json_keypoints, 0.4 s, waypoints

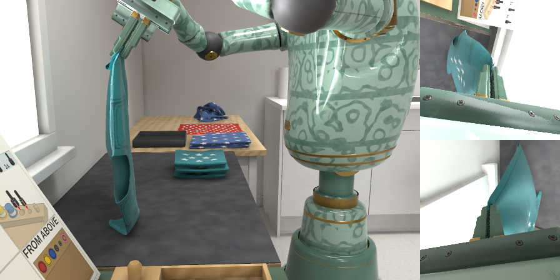R 613 -3 1204, 53 13 -84, -83 -14 -54, 3. L 542 311 1203, 53 13 -84, 85 0 53, 4. Base. Camera 415 1065 1180, -5 -98 -20, -100 5 -1
{"right": {"points": [550.1, -19.6, 1304.7, 623.2, -1.9, 1210.5, 603.8, -5.1, 1197.8]}, "left": {"points": [478.9, 295.9, 1303.7, 552.5, 311.4, 1209.5, 532.3, 311.4, 1196.7]}, "base": [0.0, 0.0, 0.000]}

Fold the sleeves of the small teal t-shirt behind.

{"right": {"points": [577.8, -10.1, 1330.9, 654.9, 7.9, 1240.2, 638.8, 5.1, 1228.2]}, "left": {"points": [507.5, 305.0, 1327.9, 584.1, 321.4, 1236.5, 567.2, 321.3, 1224.6]}}
